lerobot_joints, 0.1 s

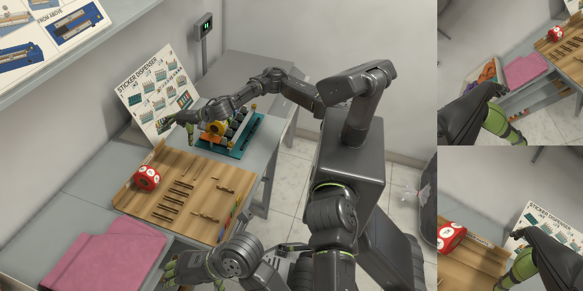R joints 84 38 -85 105 32 -72 85, 601 -112 926, 35 10 -93, 93 -13 33, 96, tips 15 -12 123, 24 106 124, 6 107 125, -10 40 66, -21 39 60. L joints 138 107 -98 125 -91 95 -161, 311 440 1019, -1 0 -100, -100 0 1, 96, tips 15 12 123, 21 -106 124, 4 -106 125, -13 -107 122, -28 -104 102. Torso joints 327. Base. Camera 147 783 1792, 23 -70 -68, -95 -31 0
{"right_j1.pos": 84.1, "right_j2.pos": 37.6, "right_j3.pos": -85.0, "right_j4.pos": 105.3, "right_j5.pos": 31.6, "right_j6.pos": -72.3, "right_j7.pos": 84.8, "right_grip.pos": 100, "right_thumb_x.pos": 14.6, "right_thumb_y.pos": -12.3, "right_thumb_z.pos": 123.0, "right_index_x.pos": 23.8, "right_index_y.pos": 106.3, "right_index_z.pos": 124.1, "right_middle_x.pos": 6.2, "right_middle_y.pos": 106.9, "right_middle_z.pos": 125.4, "right_ring_x.pos": -9.7, "right_ring_y.pos": 39.9, "right_ring_z.pos": 65.8, "right_little_x.pos": -21.5, "right_little_y.pos": 38.9, "right_little_z.pos": 59.6, "left_j1.pos": 138.3, "left_j2.pos": 106.7, "left_j3.pos": -98.1, "left_j4.pos": 125.2, "left_j5.pos": -90.8, "left_j6.pos": 94.6, "left_j7.pos": -161.3, "left_grip.pos": 100, "left_thumb_x.pos": 15.1, "left_thumb_y.pos": 12.0, "left_thumb_z.pos": 123.1, "left_index_x.pos": 21.1, "left_index_y.pos": -105.7, "left_index_z.pos": 124.2, "left_middle_x.pos": 4.0, "left_middle_y.pos": -106.2, "left_middle_z.pos": 125.3, "left_ring_x.pos": -12.6, "left_ring_y.pos": -106.9, "left_ring_z.pos": 121.5, "left_little_x.pos": -28.2, "left_little_y.pos": -104.4, "left_little_z.pos": 102.2, "t1.pos": 327.2, "forward.pos": 0.0, "left.pos": 0.0, "turn_left.pos": 0.0}

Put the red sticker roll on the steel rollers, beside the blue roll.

{"right_j1.pos": 83.6, "right_j2.pos": 27.9, "right_j3.pos": -85.6, "right_j4.pos": 97.0, "right_j5.pos": 29.7, "right_j6.pos": -73.0, "right_j7.pos": 85.4, "right_grip.pos": 100, "right_thumb_x.pos": 14.8, "right_thumb_y.pos": -11.6, "right_thumb_z.pos": 123.3, "right_index_x.pos": 23.8, "right_index_y.pos": 106.3, "right_index_z.pos": 124.3, "right_middle_x.pos": 6.1, "right_middle_y.pos": 107.1, "right_middle_z.pos": 125.3, "right_ring_x.pos": -9.7, "right_ring_y.pos": 39.9, "right_ring_z.pos": 65.7, "right_little_x.pos": -21.5, "right_little_y.pos": 38.9, "right_little_z.pos": 59.6, "left_j1.pos": 138.5, "left_j2.pos": 106.4, "left_j3.pos": -97.8, "left_j4.pos": 125.0, "left_j5.pos": -90.5, "left_j6.pos": 94.9, "left_j7.pos": -161.2, "left_grip.pos": 100, "left_thumb_x.pos": 15.0, "left_thumb_y.pos": 12.0, "left_thumb_z.pos": 123.1, "left_index_x.pos": 21.1, "left_index_y.pos": -105.6, "left_index_z.pos": 124.2, "left_middle_x.pos": 4.0, "left_middle_y.pos": -106.2, "left_middle_z.pos": 125.3, "left_ring_x.pos": -12.6, "left_ring_y.pos": -106.9, "left_ring_z.pos": 121.5, "left_little_x.pos": -28.2, "left_little_y.pos": -104.4, "left_little_z.pos": 102.2, "t1.pos": 324.8, "forward.pos": 0.2, "left.pos": -0.1, "turn_left.pos": 0.0}
